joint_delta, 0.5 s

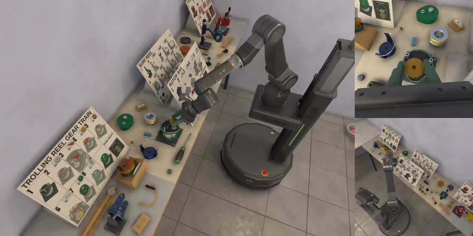R joints -51 42 70 141 -35 57, 516 508 944, 65 23 -72, 33 -94 0, 40. Torso joints 394. Base. Camera 228 1155 1822, 24 -59 -77, -92 -39 0

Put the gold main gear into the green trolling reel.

R499508504488508515490 B500500500
